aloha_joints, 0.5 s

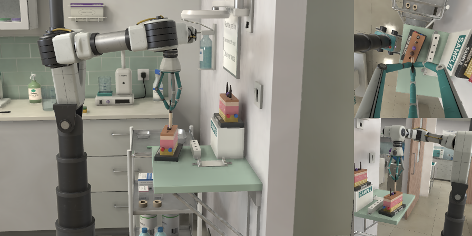R joints 99 19 -95 103 -82 86 -83, 403 60 210, 0 0 -100, 97 -23 0, 5, tips 0 -9 198, 7 4 199, -8 5 199. Torso joints 475. Base. Camera 518 -1808 611, -5 97 -23, 100 5 0
[1.735, 0.325, -1.661, 1.792, -1.434, 1.501, -1.456, 0.03, 0.000, -0.009, 0.198, 0.007, 0.004, 0.199, -0.008, 0.005, 0.199, 0.475, 0.000, 0.000, 0.000]

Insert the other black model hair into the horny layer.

[1.732, 0.323, -1.673, 1.827, -1.455, 1.497, -1.419, 0.00, 0.000, -0.001, 0.195, -0.005, -0.002, 0.193, 0.004, -0.002, 0.193, 0.475, 0.000, 0.000, 0.000]
